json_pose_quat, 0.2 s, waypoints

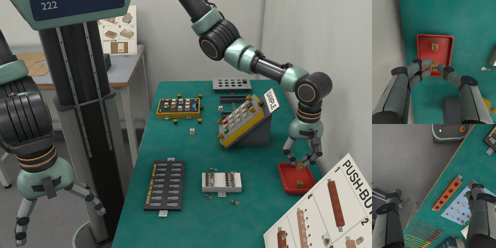R 476 -203 202, 0 0 -100, 0 100 0, 126, tips 0 -75 146, 12 74 147, -12 74 147. L 508 442 78, 1 0 -100, -55 -83 0, 10, tips 0 15 145, 12 -13 146, -12 -13 147. Base. Camera 967 -196 679, -73 42 -54, 52 85 -4
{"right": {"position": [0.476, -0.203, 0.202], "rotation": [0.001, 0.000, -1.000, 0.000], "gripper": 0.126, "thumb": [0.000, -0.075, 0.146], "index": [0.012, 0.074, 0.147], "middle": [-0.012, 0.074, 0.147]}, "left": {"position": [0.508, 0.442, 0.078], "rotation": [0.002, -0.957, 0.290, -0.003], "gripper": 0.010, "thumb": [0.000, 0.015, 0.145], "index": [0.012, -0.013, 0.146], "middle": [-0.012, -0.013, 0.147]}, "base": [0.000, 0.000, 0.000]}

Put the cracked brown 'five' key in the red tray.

{"right": {"position": [0.477, -0.203, 0.202]}, "left": {"position": [0.510, 0.443, 0.051], "rotation": [0.000, -0.960, 0.281, -0.002], "gripper": 0.000, "thumb": [0.000, 0.011, 0.144], "index": [0.012, -0.010, 0.145], "middle": [-0.012, -0.011, 0.146]}}
